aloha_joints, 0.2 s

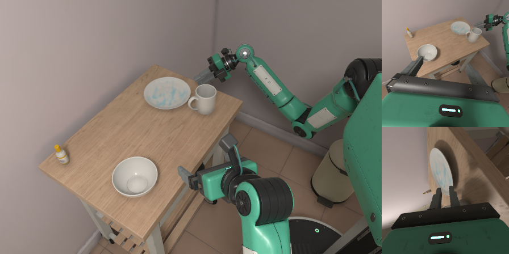R joints 0 22 45 108 -120 79 50, 515 -577 949, 85 17 -50, -49 -10 -86, 19. L joints 64 28 -48 125 -116 75 12, 520 -25 1178, 39 -71 -58, -91 -40 -13, 110. Torso joints 673. Camera 561 339 1743, -1 -64 -77, -100 1 0
[1.114, 0.487, -0.844, 2.182, -2.030, 1.315, 0.216, 1.00, 0.008, 0.382, 0.792, 1.894, -2.101, 1.372, 0.869, 0.18, 0.673]

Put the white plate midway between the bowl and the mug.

[1.112, 0.487, -0.845, 2.182, -2.031, 1.314, 0.216, 1.00, -0.008, 0.366, 0.802, 1.854, -2.091, 1.344, 0.811, 0.18, 0.673]
